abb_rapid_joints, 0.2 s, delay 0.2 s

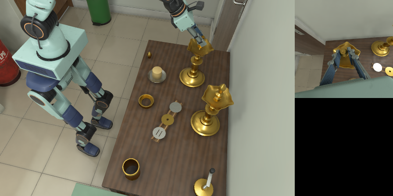R joints -10 27 15 103 -33 14 31, 645 239 273, 59 21 -78, 33 -94 0, 28. Torso joints 405. Base. Camera 676 -526 932, -19 51 -84, 94 34 -1
MoveAbsJ [-10.2,27.3,14.8,102.5,-33.2,14.3,31.2], vmax, fine, tool0;
g_MoveTo 28.0;
Set_torso [404.8];
Set_base [0.0,0.0,0.0];

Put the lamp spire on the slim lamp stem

MoveAbsJ [-11.2,27.9,13.4,103.1,-33.9,13.0,32.1], vmax, fine, tool0;
g_MoveTo 0.0;
Set_base [0.0,0.1,0.0];
